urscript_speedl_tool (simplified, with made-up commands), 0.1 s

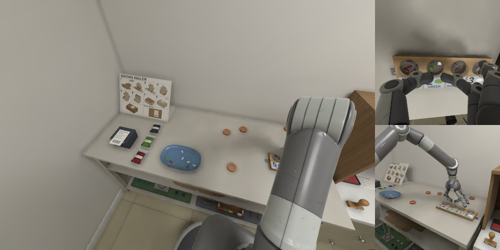R 606 702 401, 12 99 -3, 96 -12 -25, 14, tips 0 -21 157, 30 103 172, 0 17 161, -30 104 172. Base. Camera 764, 0 73 68, 100 0 0

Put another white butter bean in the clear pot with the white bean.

speedl(in_tool([-0.019, -0.142, -0.102, -0.01, 0.02, -0.18]), a=5)
rq_move(219)
set_thumb([0.000, 0.000, 0.000])
set_index([0.000, 0.023, -0.026])
set_middle([0.000, 0.000, 0.000])
set_ring([0.000, 0.030, -0.026])
set_base([0.000, 0.000, 0.00])
